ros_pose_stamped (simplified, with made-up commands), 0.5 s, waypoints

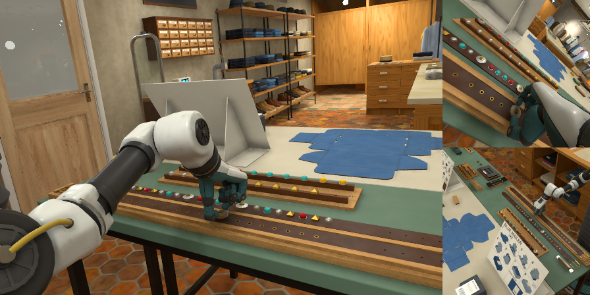R 409 -353 27, 0 -1 -100, 100 0 0, 13, tips 17 27 107, 18 65 109, 6 45 63, -10 43 56, -22 42 51. Base. Camera -107 -703 343, 81 53 -27, 52 -85 -10
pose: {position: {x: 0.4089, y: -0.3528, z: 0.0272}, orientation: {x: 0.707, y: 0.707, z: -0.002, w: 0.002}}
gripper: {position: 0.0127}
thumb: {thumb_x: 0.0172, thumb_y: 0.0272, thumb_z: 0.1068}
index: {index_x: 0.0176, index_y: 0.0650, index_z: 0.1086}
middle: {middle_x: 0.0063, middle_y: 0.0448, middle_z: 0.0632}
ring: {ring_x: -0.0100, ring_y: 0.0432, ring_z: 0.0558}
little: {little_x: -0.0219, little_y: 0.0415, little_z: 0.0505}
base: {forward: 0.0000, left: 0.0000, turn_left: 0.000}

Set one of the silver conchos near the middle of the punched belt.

pose: {position: {x: 0.4085, y: -0.3544, z: 0.0233}, orientation: {x: 0.763, y: 0.646, z: -0.001, w: 0.002}}
gripper: {position: 0.0000}
thumb: {thumb_x: 0.0172, thumb_y: 0.0306, thumb_z: 0.1045}
index: {index_x: 0.0187, index_y: 0.0570, index_z: 0.1045}
middle: {middle_x: 0.0063, middle_y: 0.0448, middle_z: 0.0622}
ring: {ring_x: -0.0103, ring_y: 0.0426, ring_z: 0.0561}
little: {little_x: -0.0215, little_y: 0.0416, little_z: 0.0505}
base: {forward: 0.0000, left: 0.0001, turn_left: 0.000}
